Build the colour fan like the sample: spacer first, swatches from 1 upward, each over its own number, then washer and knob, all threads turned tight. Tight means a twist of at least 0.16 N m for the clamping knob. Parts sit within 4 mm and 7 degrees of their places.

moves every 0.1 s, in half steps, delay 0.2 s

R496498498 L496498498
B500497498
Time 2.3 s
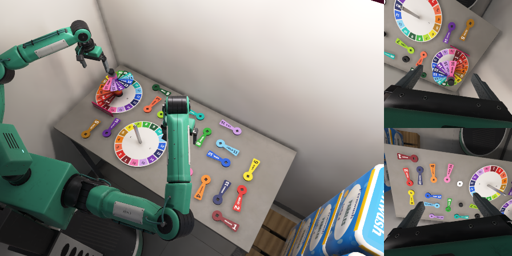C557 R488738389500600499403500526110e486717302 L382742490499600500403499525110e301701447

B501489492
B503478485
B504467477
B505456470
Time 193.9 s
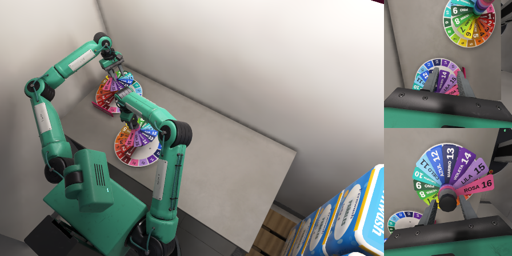C557 R425792442498600498469498405050e485708375 L402773504517597480425500433041e326739453

R503496499501436498500
R504498497500408500500
R502498496500390500500
R502498496500384500500
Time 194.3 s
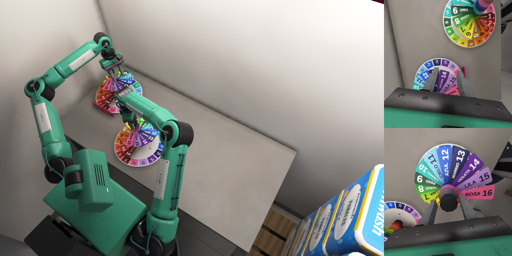C557 R425792442499600498510498401050e488712377 L402773504517597480425500433041e326739453

R499498497500382500500
R499500497500382500500
R500500496502382501500
R502498496499382502500
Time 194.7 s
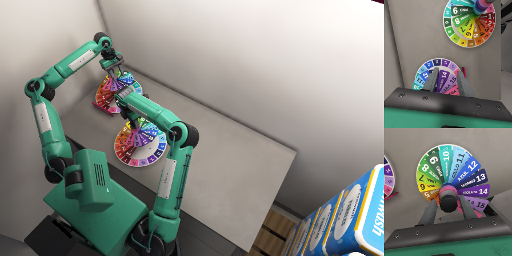C557 R425792442500600498581499441050e492719379 L402773504517597480425500433041e326739453

R502498496499382502500
R500498496500382500500
R500498496502382501500
R499498497502382501500
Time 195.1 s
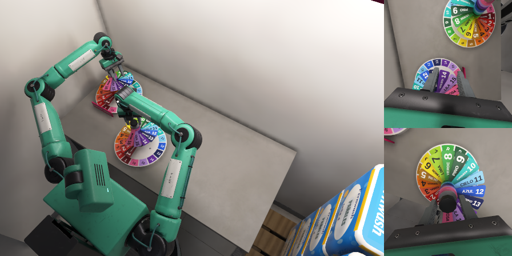C557 R425792442499600498599501512050e495725381 L402773504517597480425500433041e326739453

R501498498500382500500e503526508
R501500498500382500500
R500498496500382500500
R500498496500382500500
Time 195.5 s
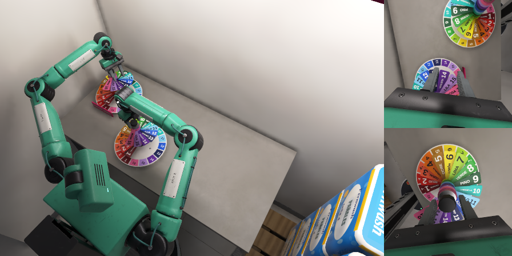C557 R425792442500600499547501588050e497731383 L402773504517597480425500433041e326739453

R500498496500382500500
R501500498500382500500
R501498498500382500500
R502498496500382500500
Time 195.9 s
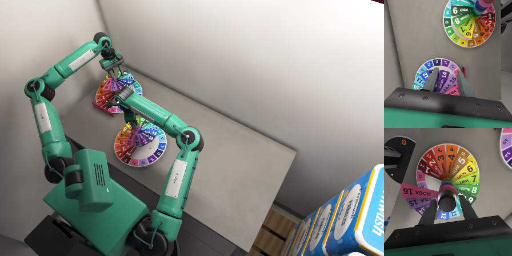C557 R425792442500600499465501594050e498736384 L402773504517597480425500433041e326739453

R500498496499382502500
R500498496500382500500
R499498497500390500500
R499498497500410500500
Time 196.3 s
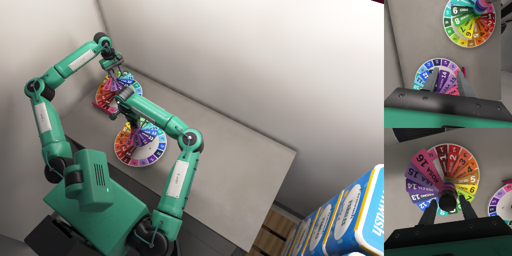C557 R425792442499600499406499535050e499741385 L402773504517597480425500433041e326739453

R502498496500436500479
R502498496500468500500
R500498496500490500500
hold
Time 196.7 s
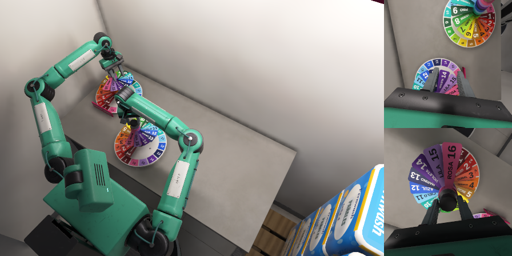C557 R425792442499600499401499488036e499742385 L402773504517597480425500433041e325739453

R502498496500510500500
R502498496500534500500
R502498496500564500504e496488498
R502498496500592500500
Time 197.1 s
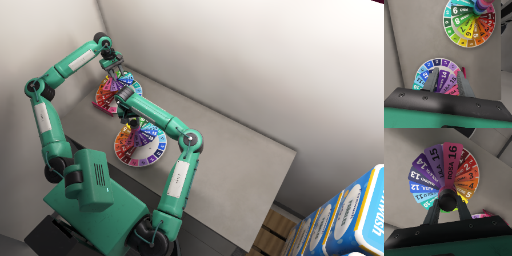C557 R425792442499600499400499497036e499742385 L402773504517597480425500433041e326739453

R502498496500610500500
R499498497500616500500
R499498497501618498500
R499498497501618498500
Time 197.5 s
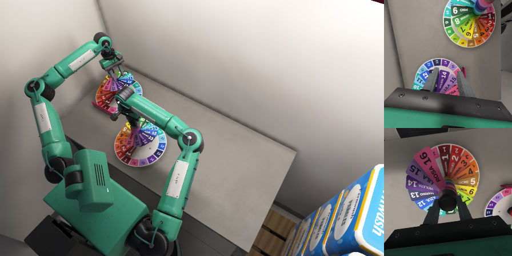C557 R425792442499600499424500565036e499739384 L402773504517597480425500433041e326739453

R499498497500618500500
R498498499500618500500
R498498499500618500500
R498498499500620500500
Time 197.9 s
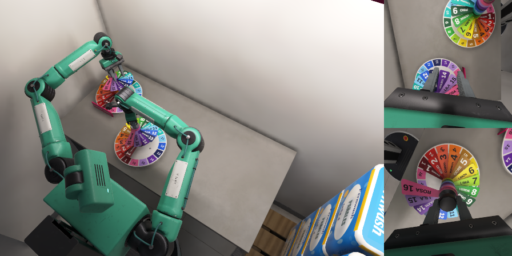C557 R426792442499600499488501599036e498736383 L402773503517597480425500433041e326739453

R500498500500618500500e488474496
R499498502500618500500
R499498502500618500500
R499498502502620501500
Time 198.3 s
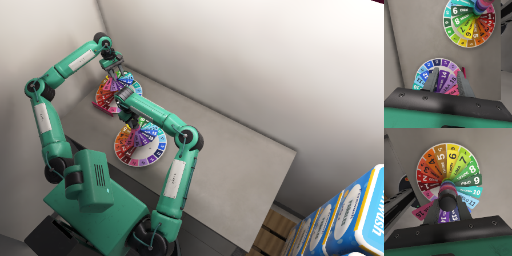C557 R425792441500600498574501567036e497729382 L402773503517597480425500433041e326739453

R501498503503618499500
R501498503503620499500
R501498503503618499500
R501498503501618498500
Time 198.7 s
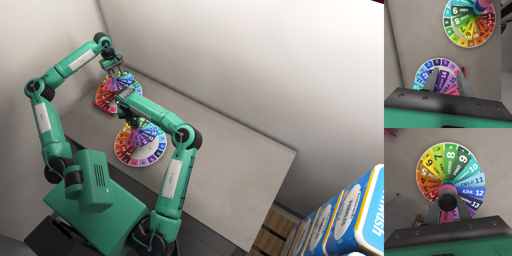C557 R425792441499600498600501499036e495726381 L402773503517597480425500433041e326739453

R503498504501618498500
R503498504501618498500e474464489
R504498502502618496500
R504498502500618496500
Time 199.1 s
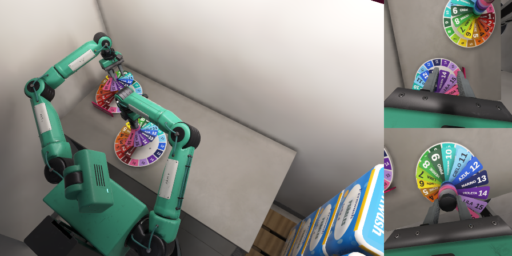C557 R425792441498600498556499417036e492718379 L402773503517597480425500433041e326739453

R504498502499610497500
R504498500501590498500
R504498500501564498500
R504496500501534498500
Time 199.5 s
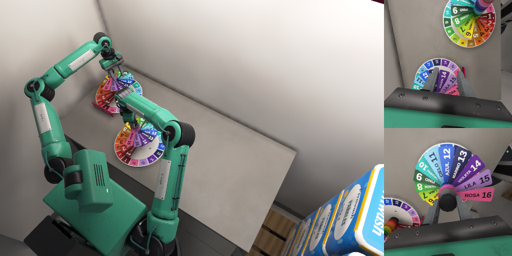C557 R425792442498600499484498401036e487711376 L402773504517597480425500433041e326739453

hold
hold
R502498496500500500500
hold
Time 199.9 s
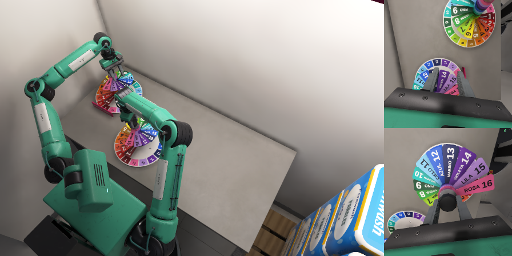C557 R425792442499600499468498405036e486709375 L402773504517597480425500433041e326739453

hold
hold
R500498496500500500500
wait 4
R502498496500500500514
hold
hold
hold
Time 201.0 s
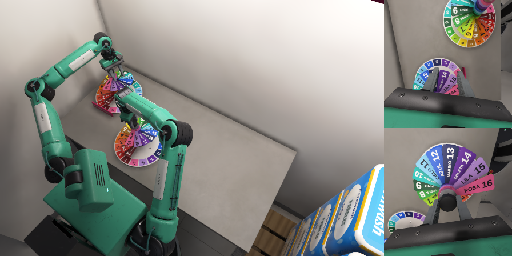C557 R425792442499600499468498405050e486709375 L402773504517597480425500433041e326739453

R501498498500486500500
R503498499500462500500
R503498499500434500500
R504498497500406500500
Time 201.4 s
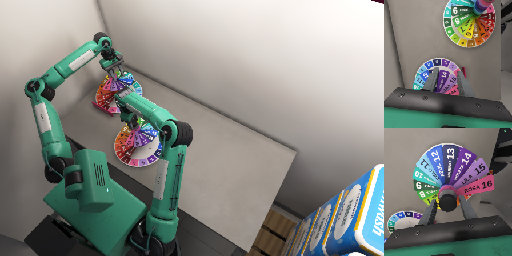C557 R425792442499600498471498404050e486709375 L402773504517597480425500433041e326739453

R502498496500388500500
R500498496502382501500
R499498497502382501500
R501498498500384500500
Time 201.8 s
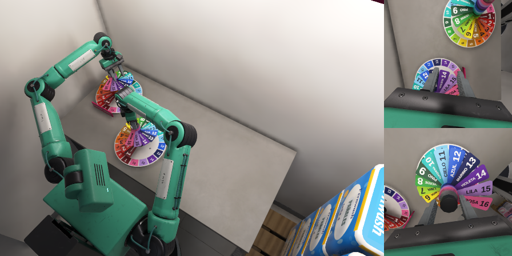C557 R425792442499600498543498410050e491717378 L402773504517597480425500433041e326739453

R501498498500382500500
R500498496502382501500
R500500496502382501500
R500500496500382500500
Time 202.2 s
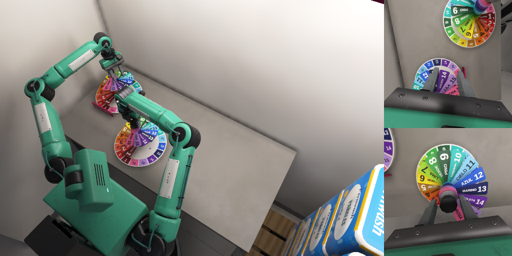C557 R425792442500600498596500472050e495724381 L402773504517597480425500433041e326739453

R500498496500382500500
R499498497500382500500
R501498498500382500500e504524506
R502498496500382500500
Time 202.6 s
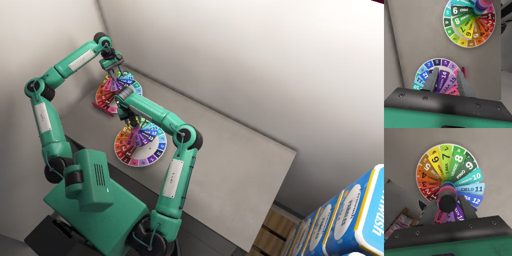C557 R425792442500600499584501554050e497730382 L402773504517597480425500433041e326739453

R502498496500382500500
R500500496499384502500
R499498497499382502500
R499498497502382501500
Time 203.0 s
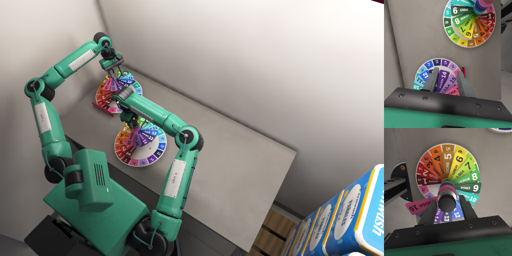C557 R425792442500600499515501599050e498735383 L402773504517597480425500433041e326739453

R501498498502382501500
R502498496500382500500
R502498496500382500500
R500498496500382500500
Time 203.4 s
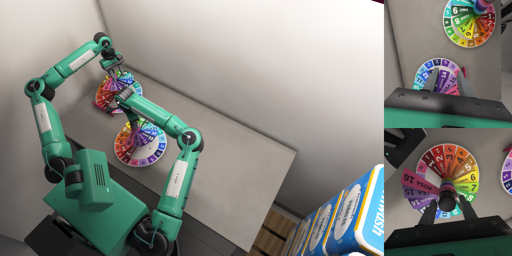C557 R425792442499600499444500583050e499738384 L402773504517597480425500433041e326739453

R500498496500392500500
R499498497500412500500
R499498497500440500479
R502498496500470500500
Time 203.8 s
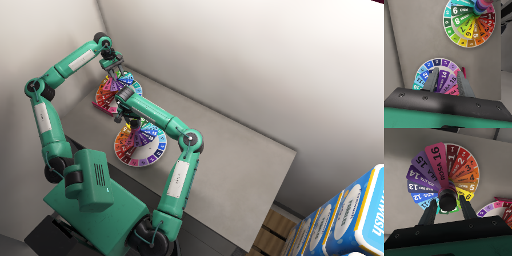C557 R425792442499600499400499507050e499742385 L402773504517597480425500433041e326739453

R502498496
hold
R502498496500512500500
R502498496500534500504
